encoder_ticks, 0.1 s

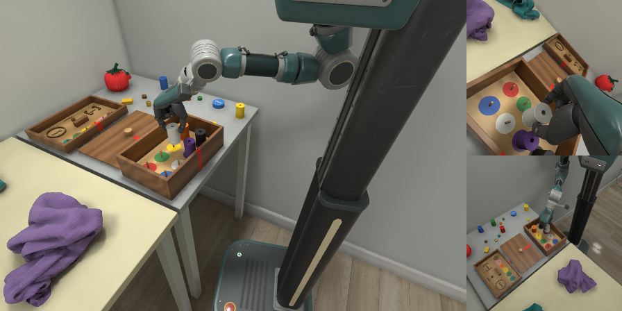R joints -24 13 -17 124 -11 -64 25, 347 -112 136, 0 -1 -100, 100 -3 0, 18, tips 15 23 124, 15 68 125, 7 45 63, -10 43 56, -22 42 51. Torso joints 902. Base. Camera 86 416 550, 12 -73 -67, -98 -18 3
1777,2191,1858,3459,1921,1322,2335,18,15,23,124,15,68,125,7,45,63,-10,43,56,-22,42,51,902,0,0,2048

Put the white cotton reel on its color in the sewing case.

1772,2200,1803,3406,1878,1371,2392,3,16,39,120,17,53,121,7,45,63,-10,43,55,-21,41,51,903,0,0,2048
